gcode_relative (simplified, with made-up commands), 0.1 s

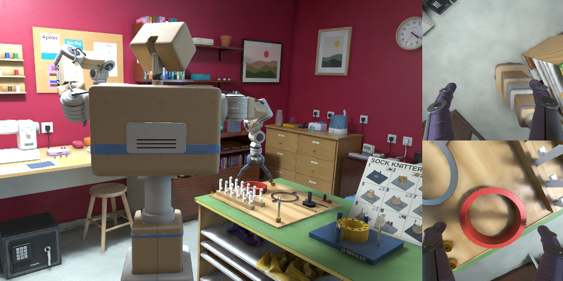R 455 -484 840, 0 0 -100, 13 99 0, 126, tips 0 -87 138, 0 86 139. L 454 280 1136, 0 0 -100, 0 -100 0, 126, tips 0 75 146, 0 -74 147. Base. Camera -1238 -37 1380, 97 -12 -19, -12 -99 2

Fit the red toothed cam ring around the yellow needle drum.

T1 G91 G1 X0.2 Y-0.1 Z-7.1 A-0.1 B-0.2 C0.3 S126.1
T1 M100 (thumb) 0.0 3.0 2.0
T1 M100 (index) 0.0 -3.2 2.1
